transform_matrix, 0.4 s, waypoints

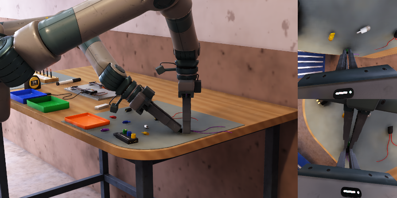R 586 -385 856, -1 1 -100, 75 66 0, 13. L 564 -360 860, 51 -58 -64, 75 66 0, 9. Camera -520 -1438 1333, 65 72 -24, 74 -67 -3
right matrix: -0.658 0.753 -0.006 0.586 0.753 0.658 0.010 -0.385 0.011 0.002 -1.000 0.856; gripper: 0.013
left matrix: -0.419 0.751 0.511 0.564 0.479 0.660 -0.579 -0.360 -0.772 0.002 -0.636 0.860; gripper: 0.009

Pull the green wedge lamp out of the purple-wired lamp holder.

right matrix: -0.658 0.753 0.001 0.588 0.753 0.658 0.004 -0.386 0.002 0.004 -1.000 0.856; gripper: 0.000
left matrix: -0.424 0.752 0.506 0.554 0.484 0.660 -0.575 -0.349 -0.766 0.001 -0.643 0.859; gripper: 0.000
